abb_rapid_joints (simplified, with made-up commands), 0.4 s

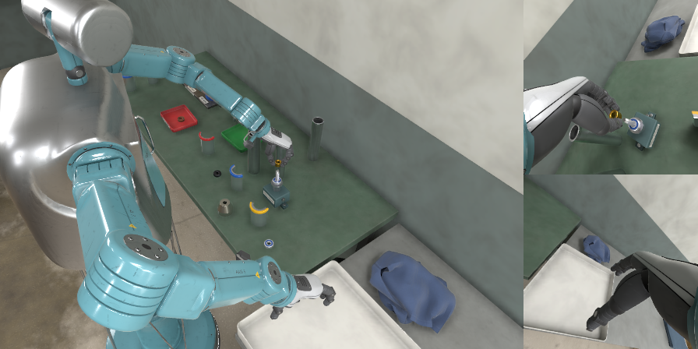R joints -1 117 -38 125 35 -17 78, 346 -450 1135, 0 0 -100, 100 0 0, 96, tips 15 -12 123, 21 106 124, 4 106 125. L joints 63 27 -86 89 33 -59 60, 518 78 1029, 0 0 -100, -97 25 0, 13, tips 15 -31 124, 24 -58 126, 7 -60 125. Torso joints 512. Base. Camera 102 -810 1974, 26 65 -72, 93 -35 2
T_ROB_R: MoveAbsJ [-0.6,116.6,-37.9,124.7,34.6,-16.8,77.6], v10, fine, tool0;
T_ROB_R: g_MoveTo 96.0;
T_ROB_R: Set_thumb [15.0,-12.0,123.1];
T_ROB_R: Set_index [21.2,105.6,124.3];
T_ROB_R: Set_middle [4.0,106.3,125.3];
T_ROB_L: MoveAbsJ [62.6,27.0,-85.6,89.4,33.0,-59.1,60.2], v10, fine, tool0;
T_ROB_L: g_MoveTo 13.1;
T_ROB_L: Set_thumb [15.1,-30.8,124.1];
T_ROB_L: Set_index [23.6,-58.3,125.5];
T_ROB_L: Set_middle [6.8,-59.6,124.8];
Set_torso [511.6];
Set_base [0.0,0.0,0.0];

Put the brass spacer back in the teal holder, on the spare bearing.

T_ROB_L: MoveAbsJ [61.8,26.8,-85.8,88.8,31.6,-58.4,60.5], v20, fine, tool0;
T_ROB_L: g_MoveTo 0.5;
T_ROB_L: Set_thumb [16.7,-41.7,121.3];
T_ROB_L: Set_index [22.3,-52.1,123.5];
T_ROB_L: Set_middle [6.4,-56.6,123.9];
